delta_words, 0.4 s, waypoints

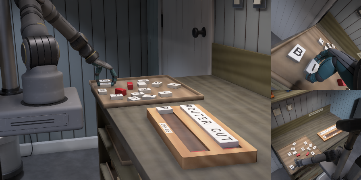R -138 347 1631, 0 100 0, 99 0 12, 45, tips 13 9 105, 18 67 106, 3 67 106. Base. Camera 369, -1 23 97, 100 3 0

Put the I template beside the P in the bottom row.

R up 5 close 18t501517498i500494499m501495499 B500500500
